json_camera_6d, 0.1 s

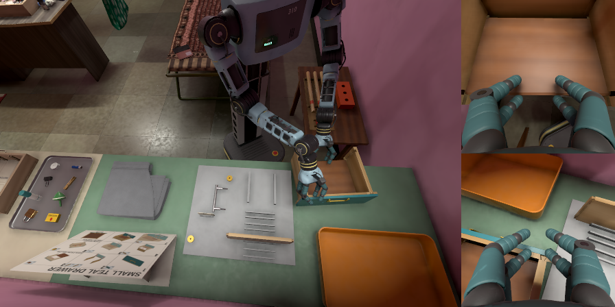R 322 173 806, 24 91 33, -96 28 -9, 22, tips 18 -19 131, 19 19 131, -19 19 131, -19 -19 131. L 434 33 995, 7 93 37, -100 6 4, 50, tips 19 33 131, 19 -33 131, -19 -33 131, -19 33 131. Base. Camera 947, -6 -47 -88
{"right": {"position": [0.322, 0.173, 0.806], "rotation": [0.173, 0.298, -0.939, -0.955, 0.284, -0.086], "gripper": 0.022, "thumb": [0.018, -0.019, 0.131], "index": [0.019, 0.019, 0.131], "middle": [-0.019, 0.019, 0.131], "ring": [-0.019, -0.019, 0.131]}, "left": {"position": [0.434, 0.033, 0.995], "rotation": [-0.012, 0.374, -0.927, -0.997, 0.063, 0.039], "gripper": 0.050, "thumb": [0.019, 0.033, 0.131], "index": [0.019, -0.033, 0.131], "middle": [-0.019, -0.033, 0.131], "ring": [-0.019, 0.033, 0.131]}, "base": [0.000, 0.000, 0.000]}

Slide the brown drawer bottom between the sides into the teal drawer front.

{"right": {"position": [0.322, 0.176, 0.813], "rotation": [0.175, 0.303, -0.937, -0.955, 0.283, -0.087], "gripper": 0.023, "thumb": [0.019, -0.019, 0.132], "index": [0.019, 0.019, 0.131], "middle": [-0.019, 0.018, 0.132], "ring": [-0.019, -0.019, 0.132]}, "left": {"position": [0.435, 0.045, 0.989], "rotation": [-0.012, 0.374, -0.927, -0.997, 0.063, 0.038], "gripper": 0.051, "thumb": [0.019, 0.033, 0.131], "index": [0.019, -0.033, 0.131], "middle": [-0.019, -0.034, 0.131], "ring": [-0.019, 0.034, 0.132]}, "base": [0.000, 0.000, 0.000]}
